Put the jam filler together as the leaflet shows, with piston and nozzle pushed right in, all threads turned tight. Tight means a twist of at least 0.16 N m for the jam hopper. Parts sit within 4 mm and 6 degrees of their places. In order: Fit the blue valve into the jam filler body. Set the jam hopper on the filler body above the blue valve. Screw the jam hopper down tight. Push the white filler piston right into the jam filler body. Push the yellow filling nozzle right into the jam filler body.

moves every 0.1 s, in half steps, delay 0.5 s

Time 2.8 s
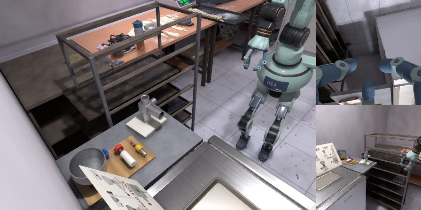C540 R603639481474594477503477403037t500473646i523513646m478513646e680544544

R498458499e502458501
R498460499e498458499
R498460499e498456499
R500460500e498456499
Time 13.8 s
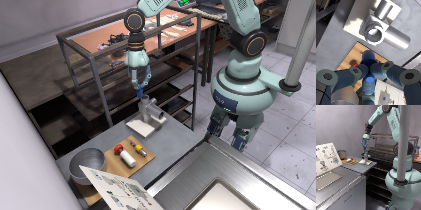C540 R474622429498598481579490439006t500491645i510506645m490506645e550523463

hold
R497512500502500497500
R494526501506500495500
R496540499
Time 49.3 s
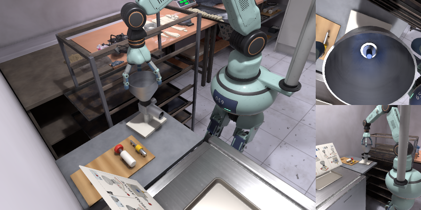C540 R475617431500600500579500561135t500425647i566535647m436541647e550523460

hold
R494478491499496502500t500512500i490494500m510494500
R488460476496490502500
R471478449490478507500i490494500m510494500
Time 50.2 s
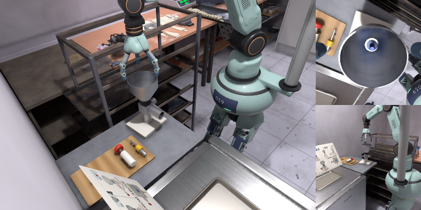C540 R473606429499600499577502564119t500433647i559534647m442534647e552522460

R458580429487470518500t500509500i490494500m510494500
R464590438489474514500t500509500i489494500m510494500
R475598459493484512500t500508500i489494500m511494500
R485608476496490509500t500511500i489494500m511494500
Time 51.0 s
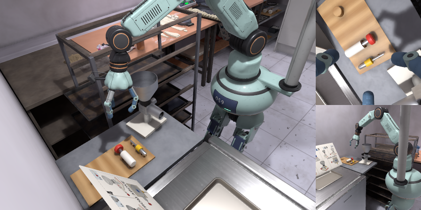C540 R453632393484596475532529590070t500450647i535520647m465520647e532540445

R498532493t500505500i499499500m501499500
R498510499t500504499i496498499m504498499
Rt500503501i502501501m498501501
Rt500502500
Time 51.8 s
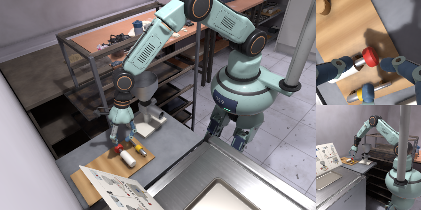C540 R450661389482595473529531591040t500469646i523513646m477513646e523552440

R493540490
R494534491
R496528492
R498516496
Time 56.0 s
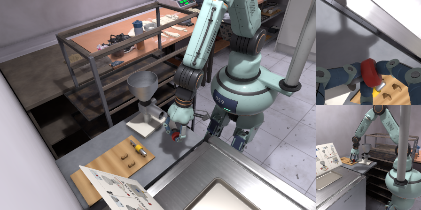C540 R508656388483598490439481423016t500485644i516510646m487505644e554529437

hold
R500498500
hold
hold
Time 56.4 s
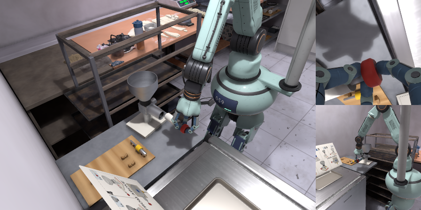C540 R514654396483598493479490403016t500485644i516510646m487505644e559525442

R498502503500496497500
R495504506496492495500t500524485i464475466m535492475
R493504510495492496500
R493502512495492496500
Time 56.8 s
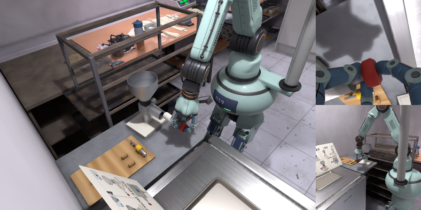C540 R513654397483598494480491402016t500485644i516510646m487505644e558525442

R482502521497494498500
R467500531498496499500
R458500536
R454498538i462476465m534492476
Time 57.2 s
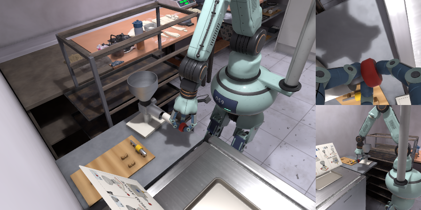C540 R512655398486599491484489402016t500485644i517510646m487505644e557525443

R457500535
R463500530
R471500526
R478500519
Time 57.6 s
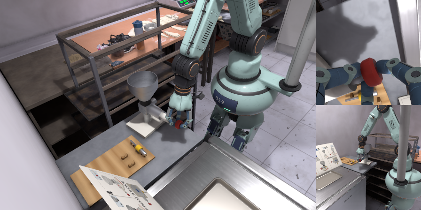C540 R506655404488599489487487402016t500485644i517510646m488505644e554525446

R488500509
R494498505t500522487i462474464m534492476
hold
hold
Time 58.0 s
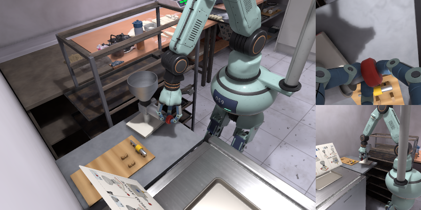C540 R498655411488599489487487402016t500485644i517510646m487505644e550526449

Rt500516491i468479476m526490483
Rt500506497i488491494m510498495
R493500502t500499500i501500500m499500500
Rt500497500i502501500m498501500
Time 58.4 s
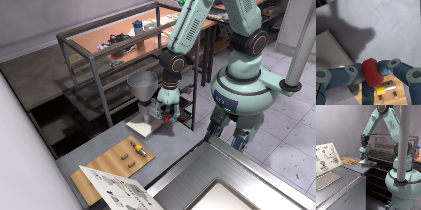C540 R498655412488599489487488402016t500486644i517511647m488507644e550526449

Rt500495500i503501500m496502500
Rt500488501i505501499m489506501
Rt500486502i505500499m489506502
Rt500491502i504500499m492505502
Rt500493502i501500499
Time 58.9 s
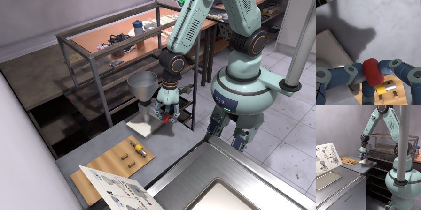C540 R497655412488599489487488402020t500485644i520514647m487508645e550526449

Ri499500500
Rt500496501
Rt500497501
R501500498
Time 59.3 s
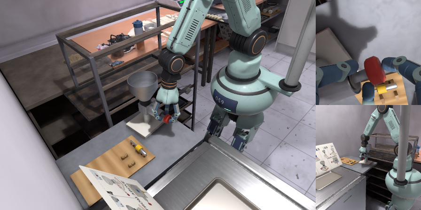C540 R497655412488599489487488402039t500474645i526515647m477513646e550526449

hold
R503496500t500500501
R507474500t500502500
R512450497501502498500
R521436476501510496500t500502499
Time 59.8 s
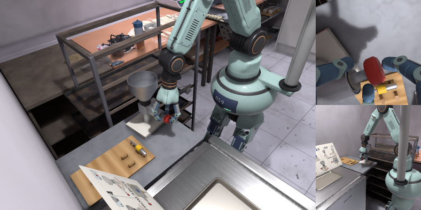C540 R497655412488599489487488402043t500469647i525515647m476514647e550526449

R528432449503518492500
R526444422507516490500
R512462410509504492500
R469496427509466494500
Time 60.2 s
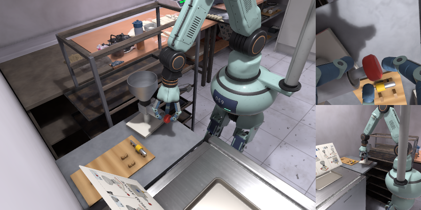C540 R498651412488599489487488402042t500470647i525515647m476514647e552525450

R428522449508430496500
R408540466507420498500
R404546478506426499500
R403550483506438499500
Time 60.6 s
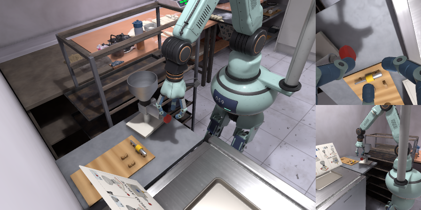C540 R504638399492600494477492403041t500471647i525515647m476514647e558522450

R403554490507450498500
R408554509505454494500
R418552526504456491500
R448550526503470492500
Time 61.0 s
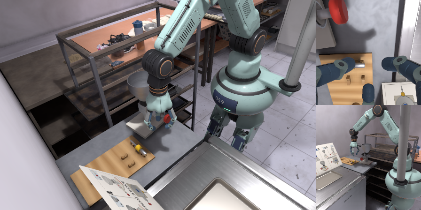C540 R486644388497600499530499405041t500471647i525515647m476514647e543536437

R479546514501486496500
R496526505
R500508500
R500500500
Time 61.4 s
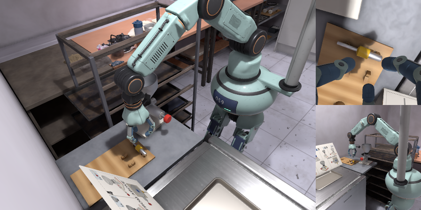C540 R469654388502600502559501420041t500471647i525515647m476514647e531549433

hold
Rt500494500i503501500m497502500
Rt500492501
Rt500492501i502501500
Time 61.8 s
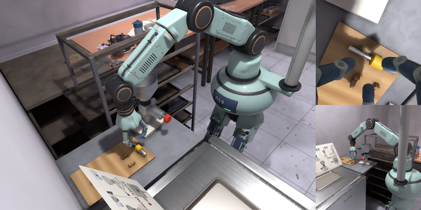C540 R464662391505600504567500426041t500471647i525515647m476514647e524558432

Rt500492501
Rt500491501
Rt500491501
Rt500491500
Rt500491500
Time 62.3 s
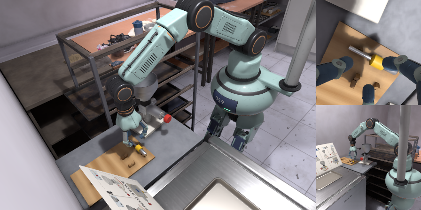C540 R464662391504600503567500426049t500465647i527515647m473516647e524558432

Rt500491500
Rt500491500
Rt500491499
Rt500491499
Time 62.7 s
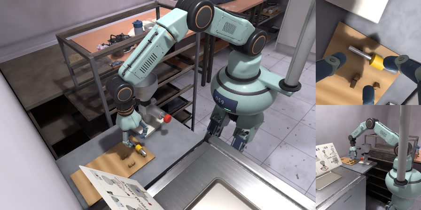C540 R464662391504600503567500426056t500455648i527516647m473516647e524558432

Rt500491499
R500502500t500491499
R503516500
R506532499499502502500
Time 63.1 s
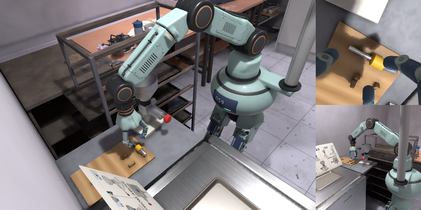C540 R464662391504600503567500426063t500445648i527516647m473516647e524558432

R506542499
R506544499
R503540500
R502530501
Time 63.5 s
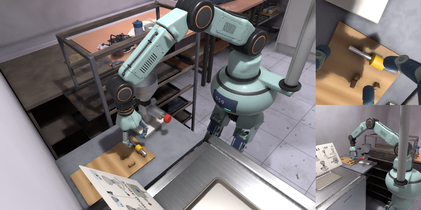C540 R464662391504600503567500426070t500434647i527516647m473516647e524558432

R502516501
hold
hold
hold
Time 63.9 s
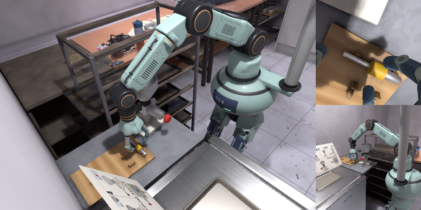C540 R465670391504600503567500425072t500431647i527516647m473516647e522561431

hold
Ri495498501m504497501
hold
Ri495497501m504497501
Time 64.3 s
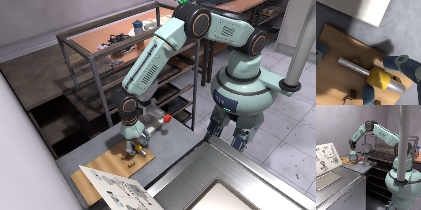C540 R465674391504600503567500425072t500431647i527516647m473516647e522563430

Ri496497501m505497501
Ri496497501m505498501
Ri495497501m505498501
Ri495497501m505497501
Ri495497500m505497500
Ri494497499m505497500
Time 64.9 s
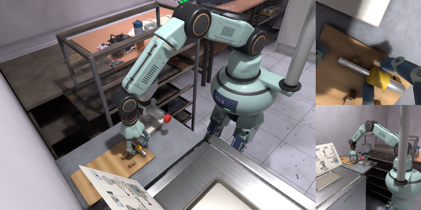C540 R465674391504600503567500425066t500431647i523514648m476513648e522563430

Ri493497499m505497500
Ri493498499m506498500
Ri493498499m508498499
R500498500m508499498
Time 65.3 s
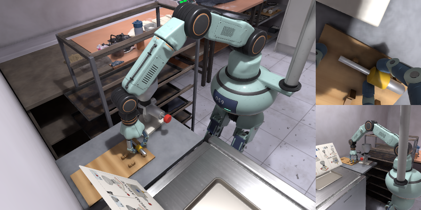C540 R465674391504600503567500425058t500431647i518510650m481511650e522563430

R500476500
R507450500502504504500
R536434499509514512500
R566432499514524518500
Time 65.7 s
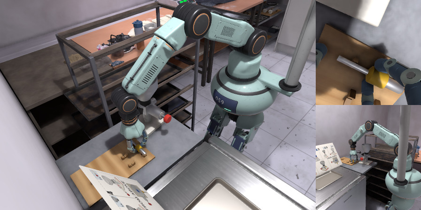C540 R465674391504600503567500425057t500431647i517509650m481509651e522563430

R587436500516530525500
R596444504517534530500
R598452516518536533500
R596456532517540538500
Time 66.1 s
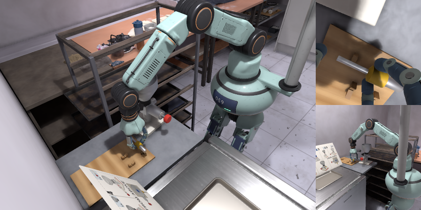C540 R467667391501600504564502424056t500431647i518508651m482509651e524559431

R590462550516542542500
R583472566515540544500
R572482578511536546500
R563488587508534546500
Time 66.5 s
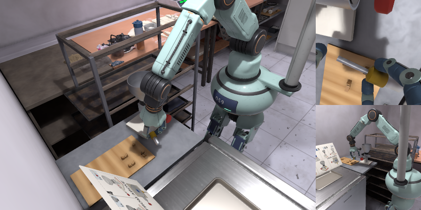C540 R488653394481596519539525411056t500431647i518508651m482509651e545538431

R552494594505534546500
R543500599505534551500
R528510603504532555500
R510518604501530558500
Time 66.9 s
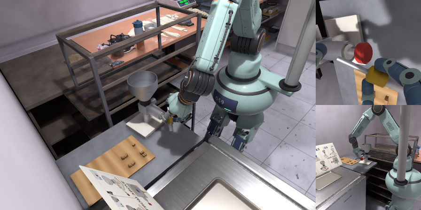C540 R505646408459583537500540408056t500431647i518508651m482509651e560529434

R483528600499526559500
R462536591497522555500
R450542585495518554500
R445540571496514549500
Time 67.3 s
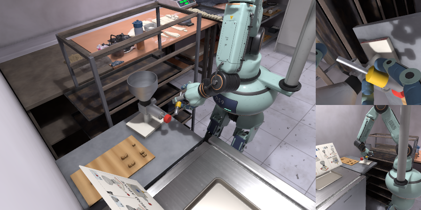C540 R513645427443566549468537413056t500431647i518508651m482509651e564527434

R448530536497508535500
R456516502497504518500
R476506492500502507500
hold
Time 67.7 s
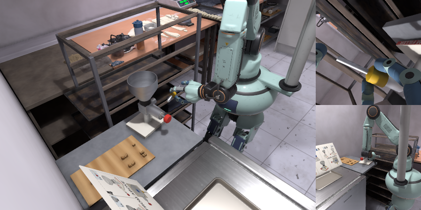C540 R508651449430540559441515421056t500431647i518508651m482509651e556538423

hold
hold
hold
hold
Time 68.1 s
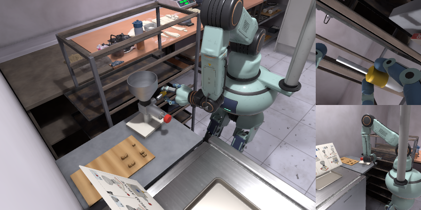C540 R498655455426526563435499424056t500431647i518508651m482509651e542553417

R490502490499502502500
R481504478499504502500
R473502470
R467500463
R471500469499500502500
R481500478
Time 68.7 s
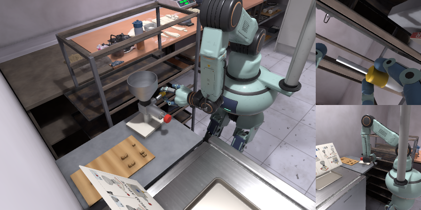C540 R497656454426525563435499424056t500431647i518508651m482509651e542554416

R491500488
hold
hold
Ri506503500m494503500
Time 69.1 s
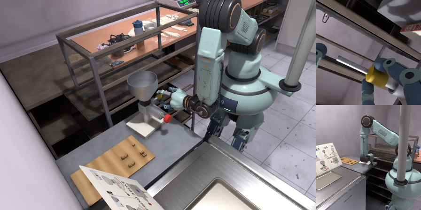C540 R491656447427525564434498425056t500431647i518508651m482509651e541555416

Ri505503499m495503499
hold
Ri505504500m495504500
Ri504504499m496504499
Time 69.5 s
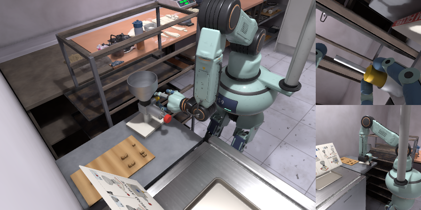C540 R489656445427525564433498425055t500431647i518506650m482507651e541555416

Ri503505499m496504499
Ri503505499m496504499
Ri504504499m496504499
Ri503503498m498502498
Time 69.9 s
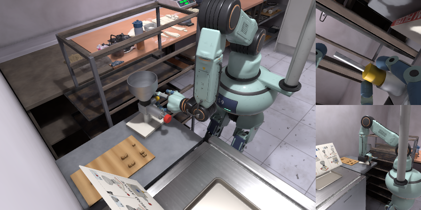C540 R489656445427525564434498425062t500431647i522509650m478510650e541555416

hold
Rm501500498
hold
R501500498
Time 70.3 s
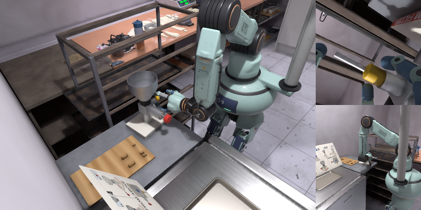C540 R489656445427525564434498425071t500431647i526515649m472515649e541555416

R514496491
R529490481500500497500
R544484478493500492500
R557478480486500485500
R559474491478500476500
R552476501476502472500
